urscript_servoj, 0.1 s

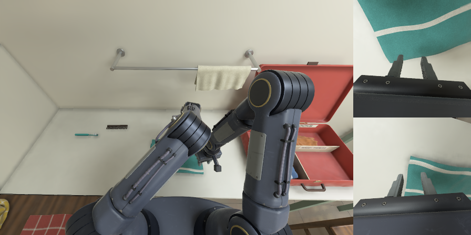R joints -18 45 -15 125 -25 15 16, 356 -142 91, 0 6 -100, -27 96 6, 38. L joints -53 81 -47 70 34 55 -7, 517 -59 96, 1 6 -100, 33 94 6, 39. Torso joints 592. Base. Head 0 50. Camera 50 -1 821, 64 0 -77, 0 -100 0
servoj([-0.3122, 0.7820, -0.2546, 2.1776, -0.4306, 0.2586, 0.2721]) # right
rq_move(166) # right
servoj([-0.9185, 1.4209, -0.8135, 1.2304, 0.5922, 0.9533, -0.1300]) # left
rq_move(165) # left
set_torso([0.592])
set_base([0.000, 0.000, 0.0000])
set_head([-0.0005, 0.8736])

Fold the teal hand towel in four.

servoj([-0.3239, 0.8164, -0.2770, 2.1865, -0.3854, 0.2034, 0.3375]) # right
servoj([-0.9226, 1.4927, -0.8358, 1.1257, 0.6167, 1.0044, 0.0492]) # left
set_head([-0.0027, 0.8723])
